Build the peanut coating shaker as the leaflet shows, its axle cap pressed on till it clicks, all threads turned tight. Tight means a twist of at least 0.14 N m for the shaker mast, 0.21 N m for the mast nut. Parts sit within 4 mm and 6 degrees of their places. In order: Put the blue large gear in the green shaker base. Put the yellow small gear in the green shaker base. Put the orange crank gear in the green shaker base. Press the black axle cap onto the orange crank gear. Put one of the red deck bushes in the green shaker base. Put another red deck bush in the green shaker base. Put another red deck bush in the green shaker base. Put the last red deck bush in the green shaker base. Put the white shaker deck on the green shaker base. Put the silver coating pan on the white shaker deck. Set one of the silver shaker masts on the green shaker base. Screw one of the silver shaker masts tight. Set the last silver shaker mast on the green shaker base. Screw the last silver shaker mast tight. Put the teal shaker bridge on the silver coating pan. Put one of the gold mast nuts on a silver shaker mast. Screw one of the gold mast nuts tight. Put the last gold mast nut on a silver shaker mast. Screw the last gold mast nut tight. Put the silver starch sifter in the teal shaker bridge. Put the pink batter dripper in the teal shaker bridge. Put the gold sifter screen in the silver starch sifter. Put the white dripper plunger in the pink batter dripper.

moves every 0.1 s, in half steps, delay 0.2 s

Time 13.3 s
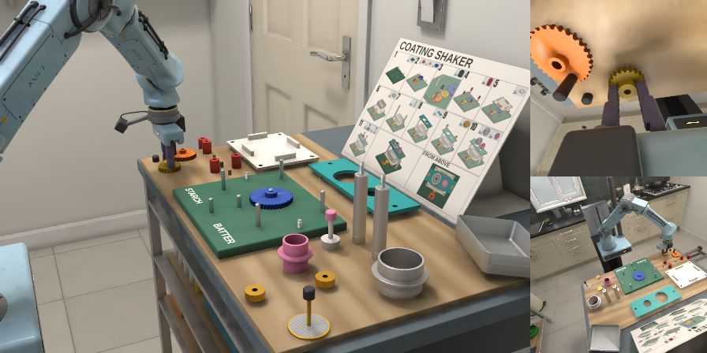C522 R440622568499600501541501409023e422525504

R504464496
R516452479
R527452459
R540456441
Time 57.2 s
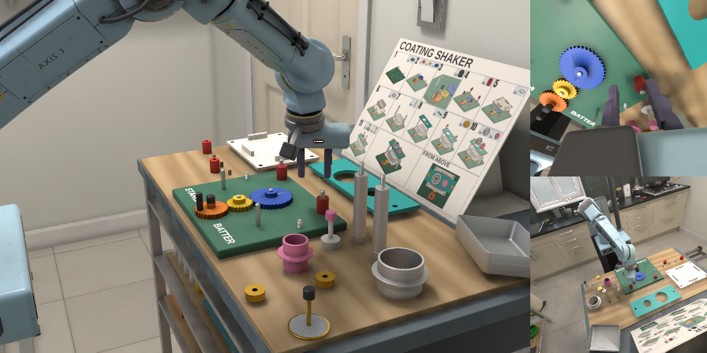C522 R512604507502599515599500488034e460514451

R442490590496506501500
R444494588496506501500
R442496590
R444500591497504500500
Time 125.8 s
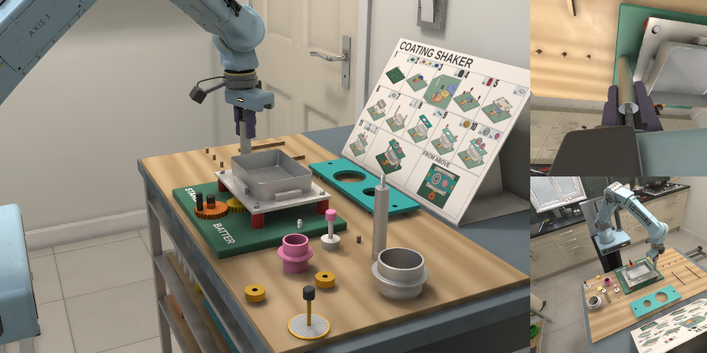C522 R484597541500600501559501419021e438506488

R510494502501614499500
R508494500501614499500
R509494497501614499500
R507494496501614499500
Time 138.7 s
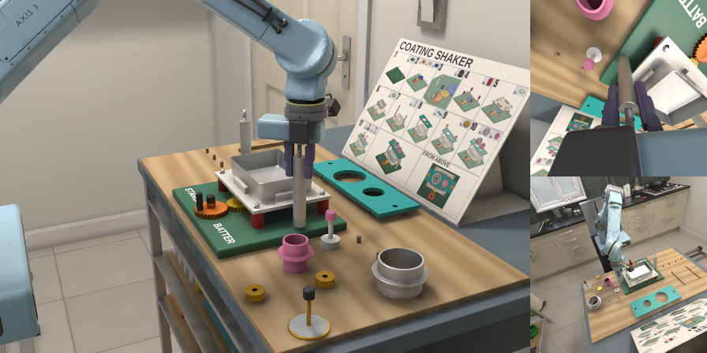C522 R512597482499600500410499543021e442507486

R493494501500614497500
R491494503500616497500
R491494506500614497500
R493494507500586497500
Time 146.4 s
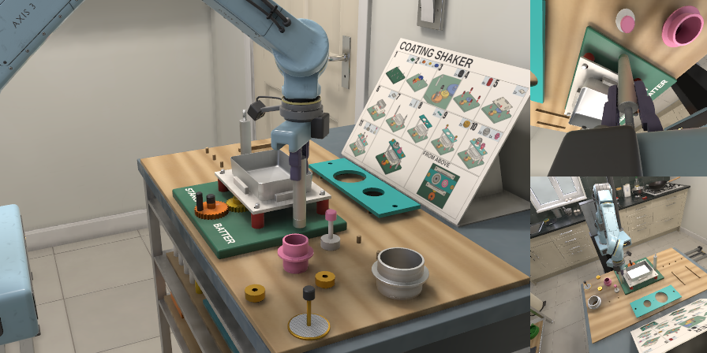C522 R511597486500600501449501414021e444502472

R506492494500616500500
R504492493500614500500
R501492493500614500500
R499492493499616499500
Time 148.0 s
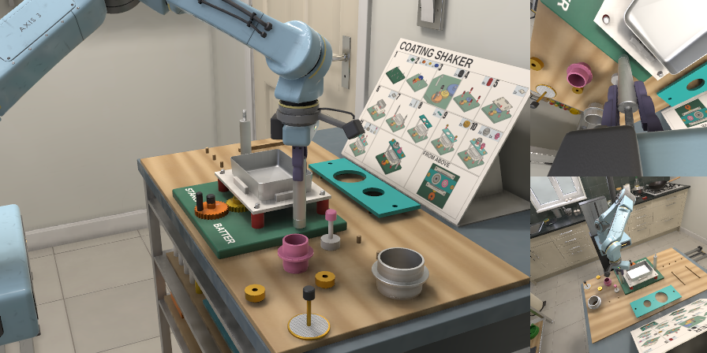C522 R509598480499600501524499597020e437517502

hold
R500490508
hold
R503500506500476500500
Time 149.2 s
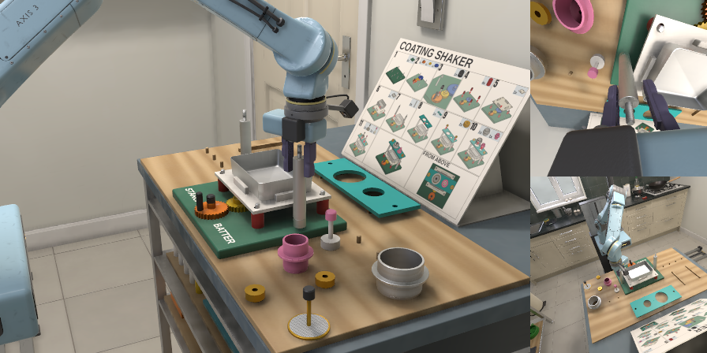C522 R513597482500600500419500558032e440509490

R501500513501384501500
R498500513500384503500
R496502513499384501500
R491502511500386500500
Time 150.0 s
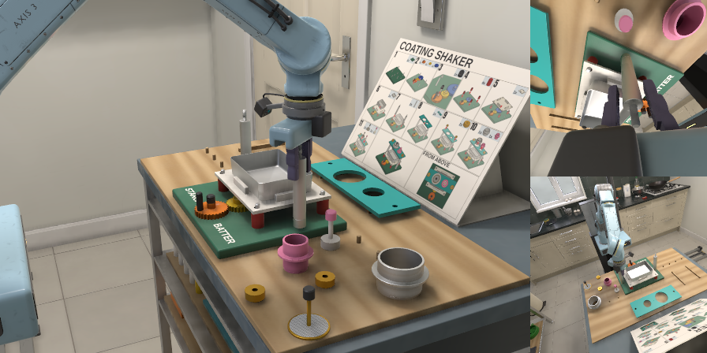C522 R511596487500600501456501410032e444502473

R486500497499386501500
R487500496501386501500
R487500493501386501500
R490502490500384500500
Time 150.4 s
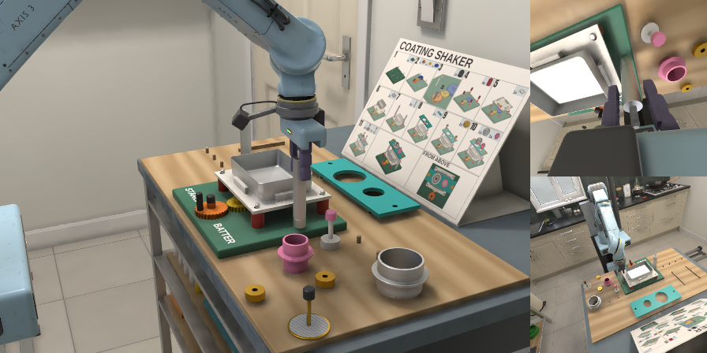C522 R509596487500600500540500408032e445500465

R492500489500386500500
R495500486500386500500
R497500486500384500500
R500502486501384501500
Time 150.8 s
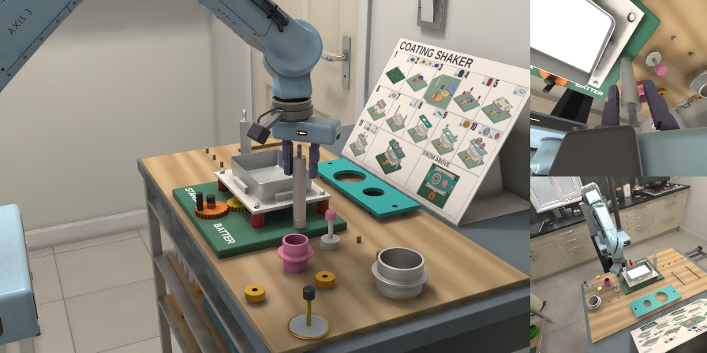C522 R506596485500600500596500471032e447499456

R504502487501388501500
R507502487500392500500
R509500489500390500500
R510500493501392501500
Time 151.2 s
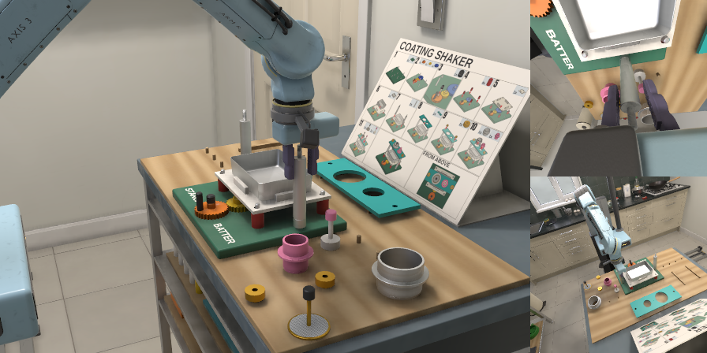C522 R507596482500600501584500554032e450500447

R511502497501392501500
R511502500500400500500
R507500501500440500500
hold
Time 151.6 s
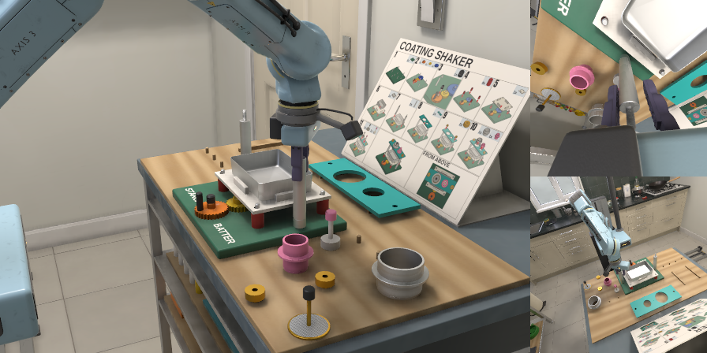C522 R509597481500600501520500598032e453504440

hold
hold
R500500500500500500468
hold
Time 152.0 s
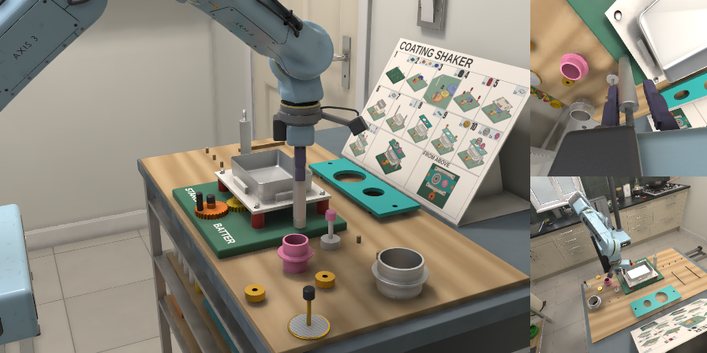C522 R510596481500600500502500600032e454505438

hold
hold
hold
hold
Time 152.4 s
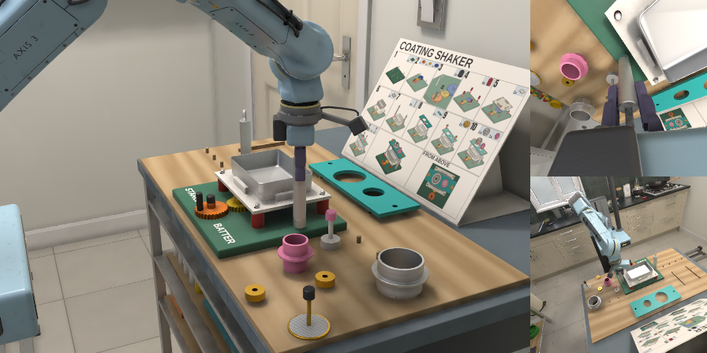C522 R510596481500600501502499600021e454505438

R499500501500524500500
R494500503500566500500
R493500504500596500500
R491500506499606499500
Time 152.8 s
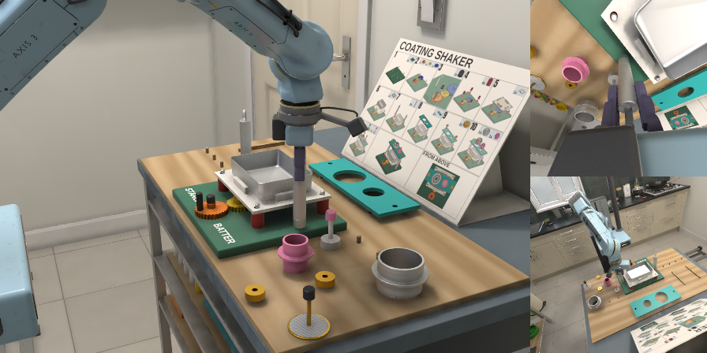C522 R509596481500600501515499599021e454505439

R493498507499608499500
R494498508499610499500
R496498510499610499500
R498498513499612499500
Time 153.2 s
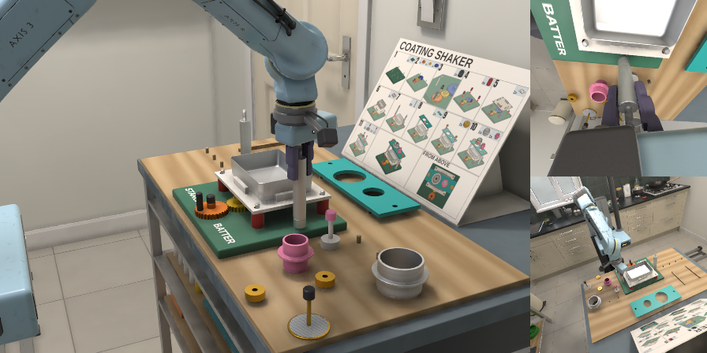C522 R508597482500600501581500558021e451501445

R501498513499612499500
R503498514499614499500
R504498513497614500500
R508496511500616500500
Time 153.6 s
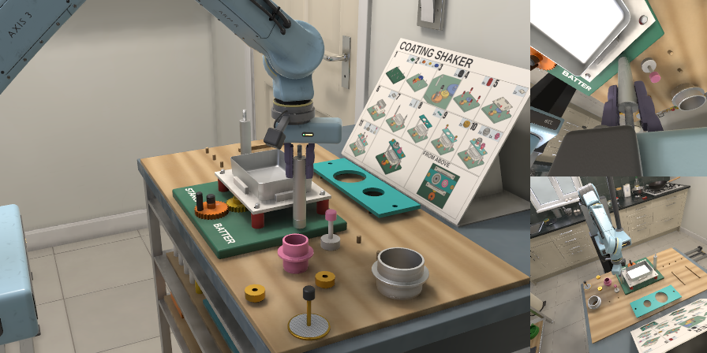C522 R507597484500600501597500477021e448500453

R510496510500616500500
R511496509500614500500
R511496506500614500500
R513496504500614500500
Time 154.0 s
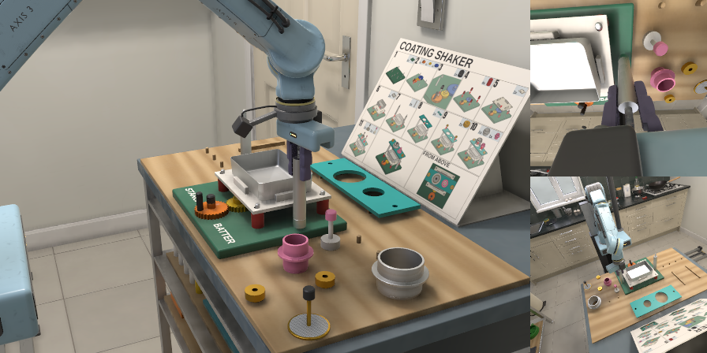C522 R508597486500600501545501411021e446500462

R511496503500616500500
R511494500500614500500
R510494499500616500500
R510494496500616500500
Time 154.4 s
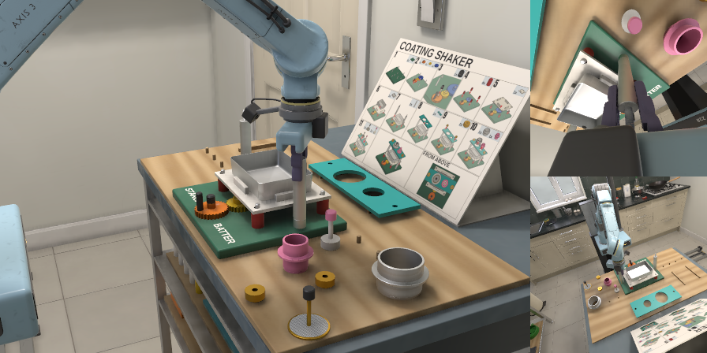C522 R511597486500600501462501407021e445501470

R509494494500616500500
R506494494500616500500
R503492494500618500500
R500492494500616500500
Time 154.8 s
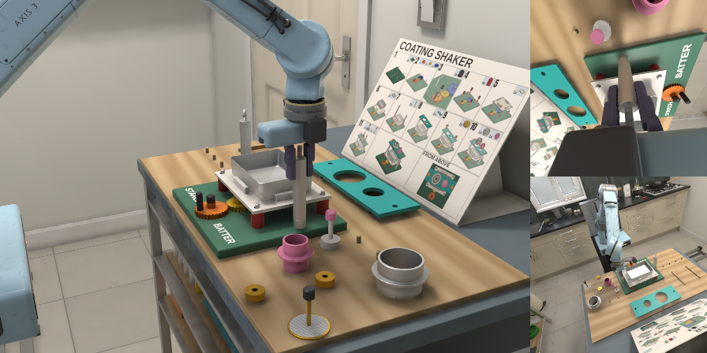C522 R512597484500600501405500469021e443504478

R497492494501614499500
R496492496500616497500
R494492497500616497500
R493490499500614497500
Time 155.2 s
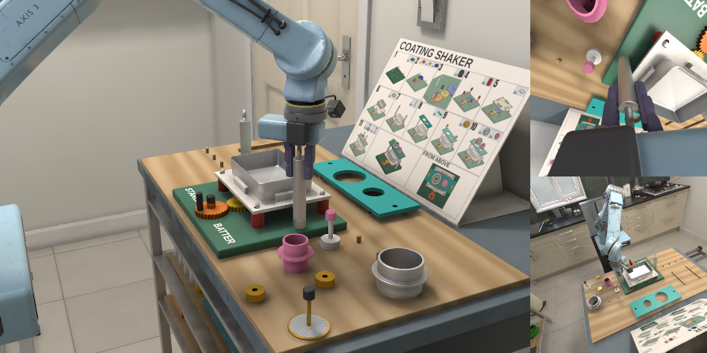C522 R512598482499600501415499553021e441508487

R490490501500616497500
R490490504500616497500
R490490507500606497500
R494490508500562497500
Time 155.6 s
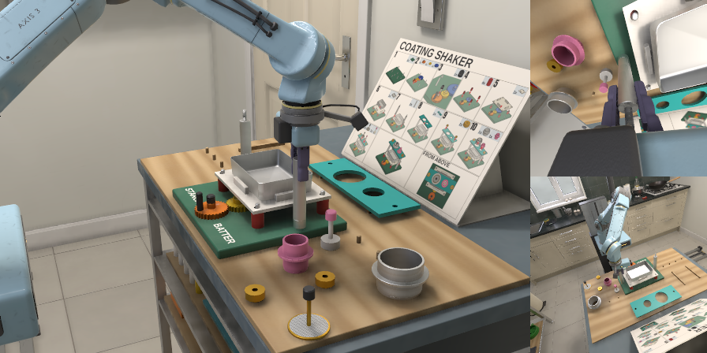C522 R510598480499600501485499599021e439513496

hold
hold
R500490506500498497511
hold
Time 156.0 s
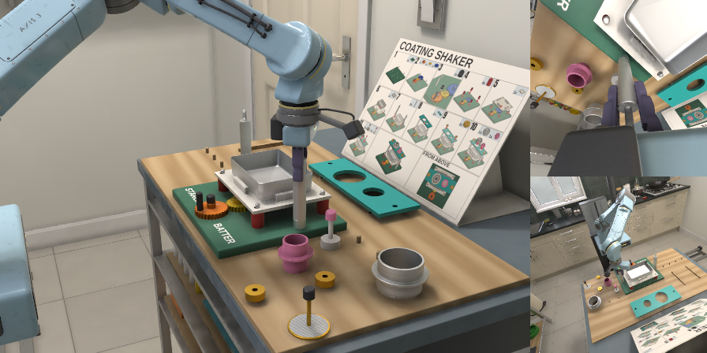C522 R509598480499600501524499597021e437517502

hold
R500496508
hold
R503500506500470500500
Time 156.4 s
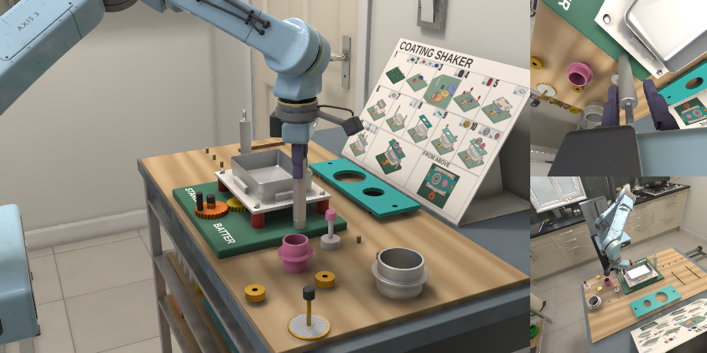C522 R509597480500600501524499597032e436516502

R507500501499422501500
R513500502500392503500
R514502503500382503500
R513502507500382500500
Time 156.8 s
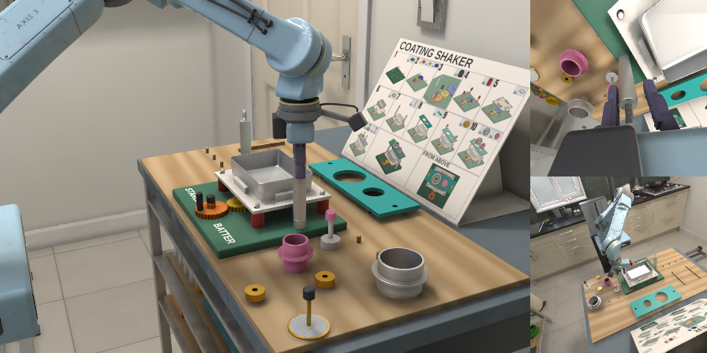C522 R510597480500600500488500599032e437514499

R511502509500382500500
R508500509499384501500
R506500511499384501500
R503500514500386503500
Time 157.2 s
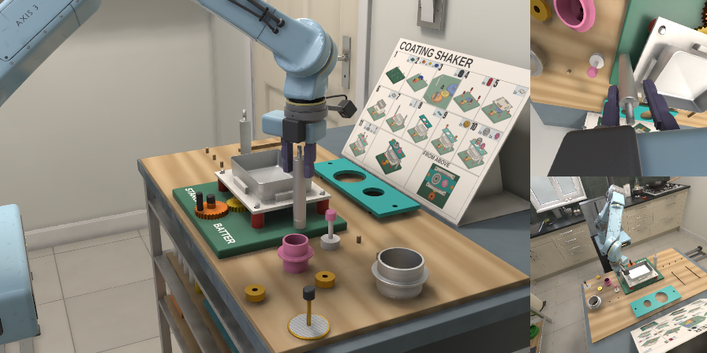C522 R513597482500600501416500554032e441509489

R500500514501386501500
R497502511500386500500
R494500511500386500500
R491500511499386501500
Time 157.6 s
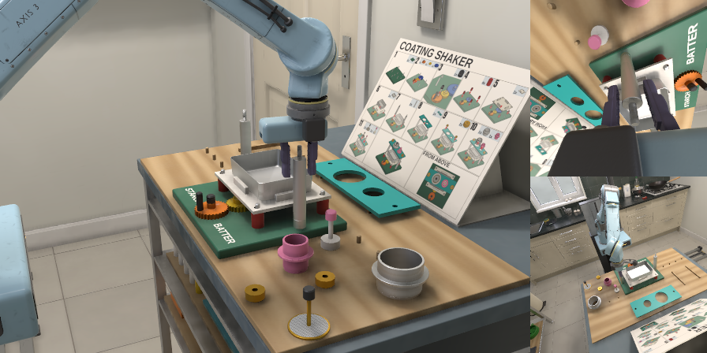C522 R513597485500600501405500470032e443505480

R489502508499384501500
R487500507500386500500
R487500504500384500500
R486502500499386501500
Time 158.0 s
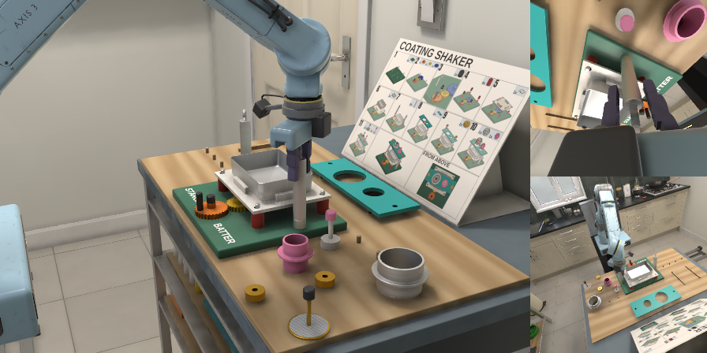C522 R511597487500600500461500408032e445503473

R486502497499384501500
R487500493501386501500
R489500491501384501500
R490500490500386500500
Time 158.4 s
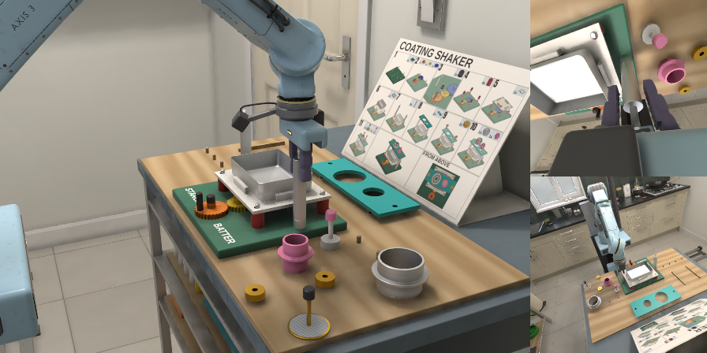C522 R508597487500600500544500410032e446500465

R492500489500384500500
R495500486500384500500
R499502484501384501500
R503502486501386501500
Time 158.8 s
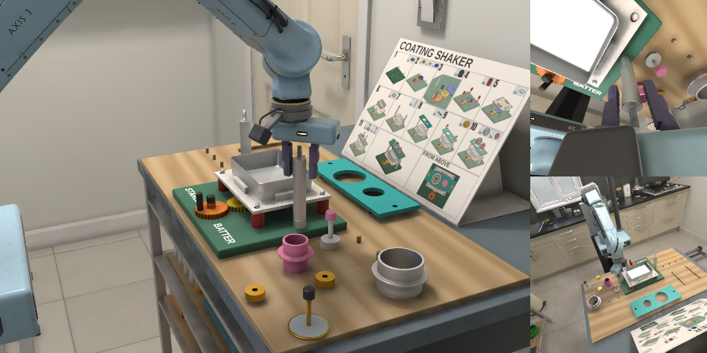C522 R506597485500600500597500475032e447499456

R504500487500388500500
R506500489500390500500
R507500490500390500500
R511502492501392501500
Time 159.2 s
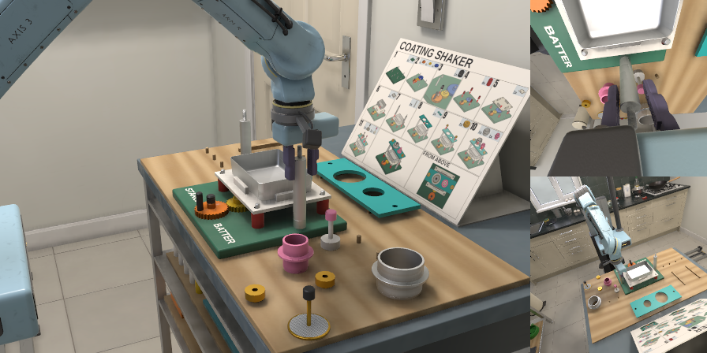C522 R507597482500600500582500557032e450500447

R513502499501392501500
R513500502500408500500
R506500503500448500500
hold
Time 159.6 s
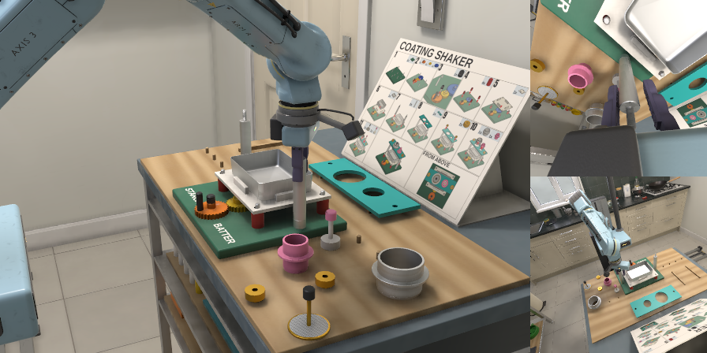C522 R509597481500600501517499599032e453504439

R500500500
hold
R500500500500500500468
hold
hold
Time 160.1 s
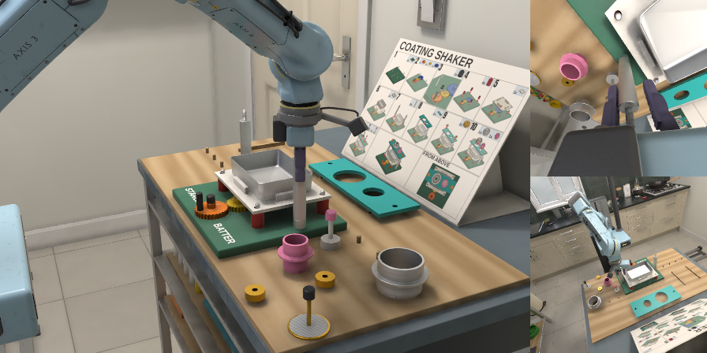C522 R510597481500600501502499600032e454505438

hold
hold
hold
R500500500500514500500
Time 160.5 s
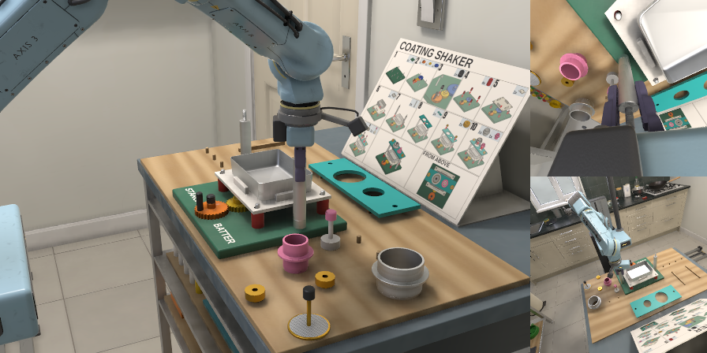C522 R510597481500600501502499600021e454505438

R496500501500554500500
R493500504500588500500
R491500506500602500500
R493500507500608500500
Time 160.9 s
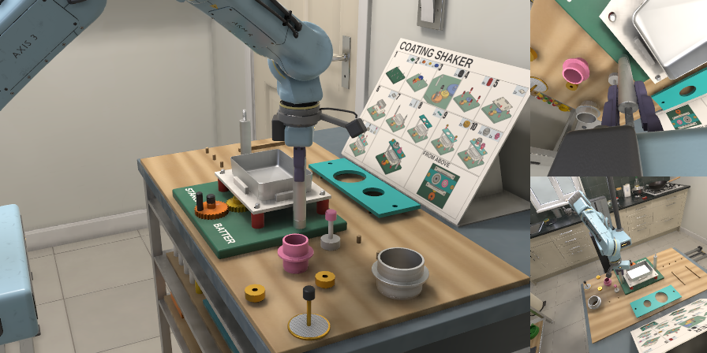C522 R509597481500600501520499598021e454504439

R494498508500612500500
R496498510500610500500
R497498511499612499500
R498498513500614500500
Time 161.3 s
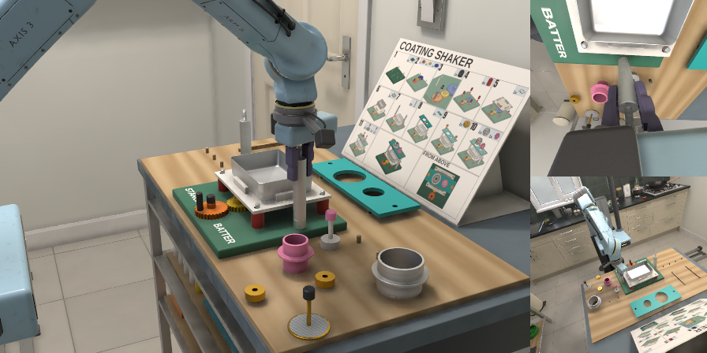C522 R508597482500600501584500554021e451501446

R501498513500614500500
R504498513500614500500
R507496513500616500500
R508496511500614500500
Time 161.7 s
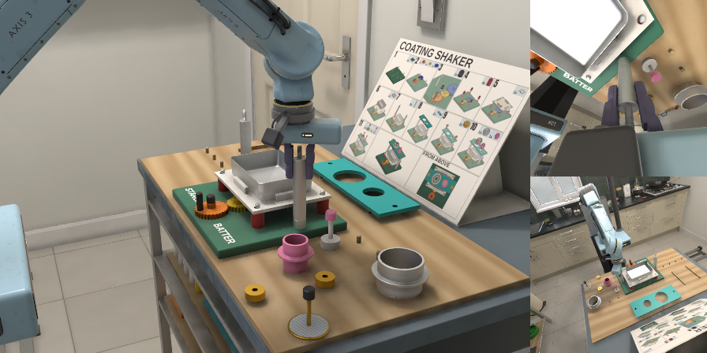C522 R507597484500600501596500474021e448500454

R510496510500614500500
R510496507500618500500
R511496506500614500500
R511494503500614500500
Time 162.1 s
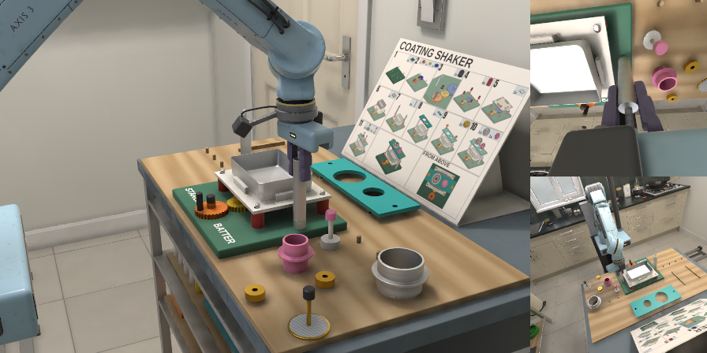C522 R509597486500600501541501409021e446500463

R511494500500614500500
R510494499500614500500
R509494497500614500500
R507494496500616500500
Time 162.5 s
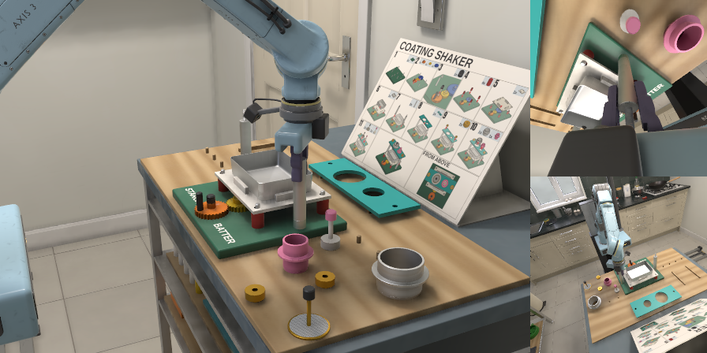C522 R511598486500600501458501409021e445502472

R506492494500616500500
R504492493500616500500
R501492493500616500500
R500492494499614499500e488510534
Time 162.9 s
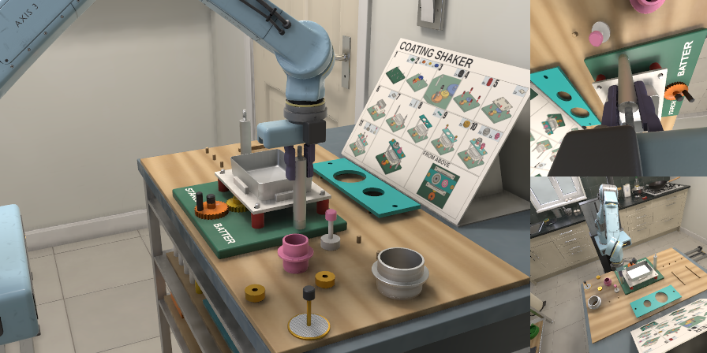C522 R512598484500600501404500473021e443505480

R496492496499616499500e487512535
R494490497500618497500e484516541
R493490499500618497500e482520545
R492490500500614497500e482522548
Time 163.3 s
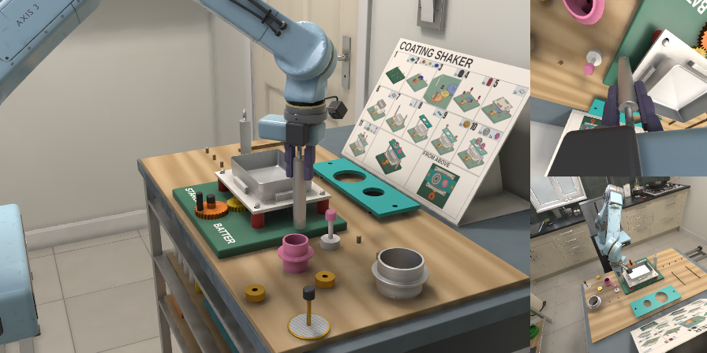C522 R512598482499600501417499555021e441508487

R490490504500616497500
R490490507500612497500
R493488507500576497500
R499488507500530497500
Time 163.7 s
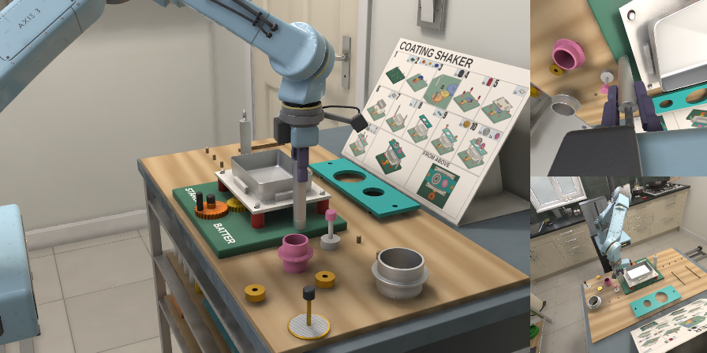C522 R510598480499600501490499599021e438513497

hold
hold
R499488507500518497500
R497488508500534497500
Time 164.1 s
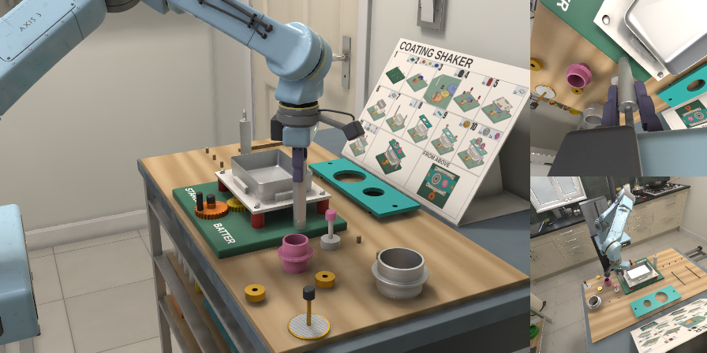C522 R509598480499600501524499597021e437516501

R497488508500524497500
hold
hold
R497488508499518499500e490518524
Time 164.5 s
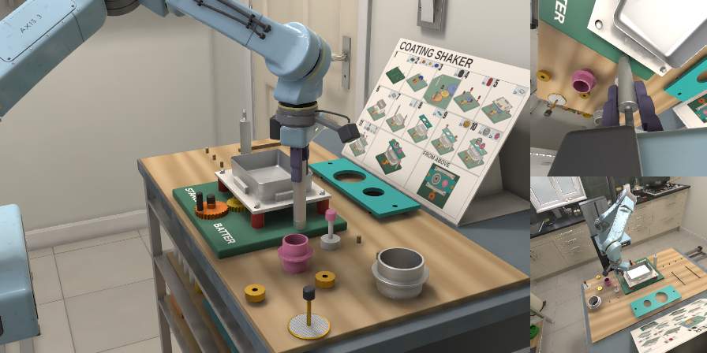C522 R509598480499600501540500592021e437518503

R496488510500534497500e488536539
R498488510500524497500e490528530
Re493508513
hold
